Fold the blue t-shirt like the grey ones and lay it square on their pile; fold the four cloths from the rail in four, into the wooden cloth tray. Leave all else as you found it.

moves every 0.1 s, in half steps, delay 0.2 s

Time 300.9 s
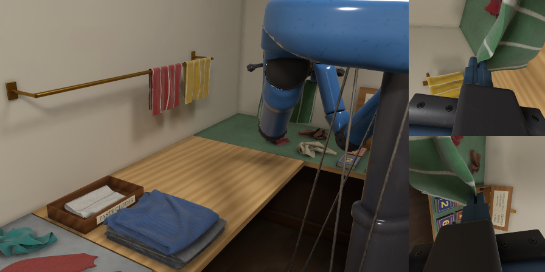C519 R623581662516556581512417555002e636613574 L579581672516556581488583445003e564600563

R467556500491516505500 L478558526493516504500
R467558500491514502500 L476558525491514502500
R470558500491514502500 L476556525491514502500
R472558499491514502500 L481558523491516502500
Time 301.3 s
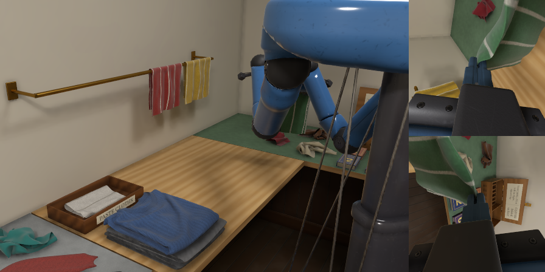C519 R616595662524561575521421558002e633614570 L574595678524561575479579442003e559599564

R473558498493514504500 L482560519491516502500
R476560495493516504500 L485558516493514504500
R480562494490516504500 L488560511493514504500
R483562494490514504500 L493560507493514504500
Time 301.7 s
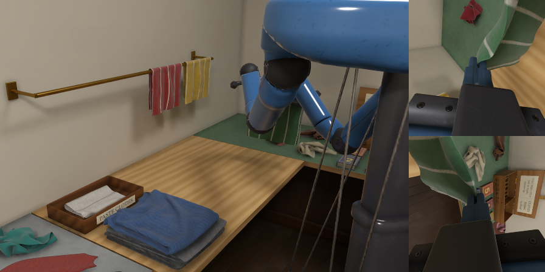C519 R610608662531566568529425560002e631614569 L569608683532566568471575440003e554596567

R486562491493512504500 L494562503493512504500
R491564490494508503500 L494564500493508504500
R493566490494504503500 L496564498494506503500
R493566490496504504500 L496564496494504503500
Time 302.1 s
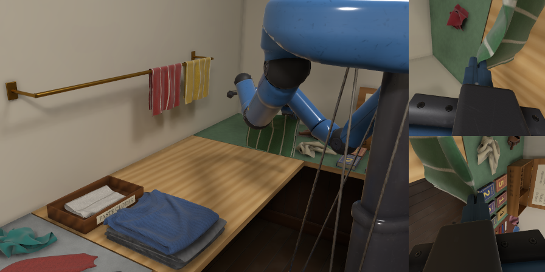C519 R607622661536571560537430561002e629614568 L568622684536571561463570439003e552592570

R493564490496504504500 L493564493496502504500
R489560485496502504500 L491560487496502504500
R482556478496500504500 L487558480
R479554468494500503500 L480554469497502503500
